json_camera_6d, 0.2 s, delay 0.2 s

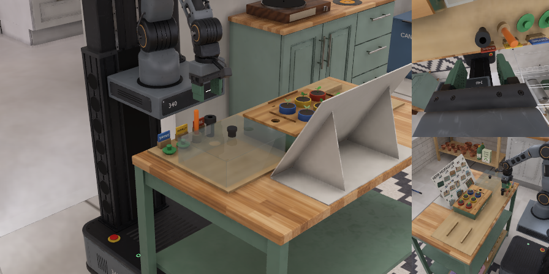R 4 -130 1871, 1 90 44, -73 31 -61, 60. Camera 833, -1 -90 -43
{"arm": {"position": [0.004, -0.130, 1.871], "rotation": [0.688, 0.311, -0.656, -0.726, 0.311, -0.613], "gripper": 0.060}}

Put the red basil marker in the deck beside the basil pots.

{"arm": {"position": [-0.022, -0.082, 1.893], "rotation": [0.688, 0.314, -0.654, -0.726, 0.306, -0.616], "gripper": 0.060}}
